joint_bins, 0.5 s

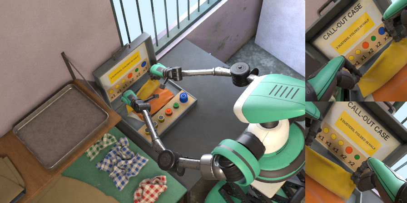R joints 85 4 -91 39 -147 31 -121, 783 -7 110, 38 5 -92, 91 15 38, 0, tips 13 42 121, 23 42 123, 6 55 122, -10 43 56, -22 42 51. L joints 67 28 -57 61 30 -34 31, 768 185 109, 39 -4 -92, -91 14 -39, 0, tips 14 -41 122, 24 -46 124, 5 -53 123, -10 -43 56, -22 -41 51. Torso joints 218. Base. Camera -221 751 1751, 45 -33 -83, -70 -71 -10

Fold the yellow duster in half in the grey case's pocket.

126 138 127 149 122 138 137 0 128 128 128 128 128 128 128 128 128 128 128 128 128 128 128 122 133 129 138 127 123 131 0 128 128 128 128 128 128 128 128 128 128 128 128 128 128 128 128 128 128 128
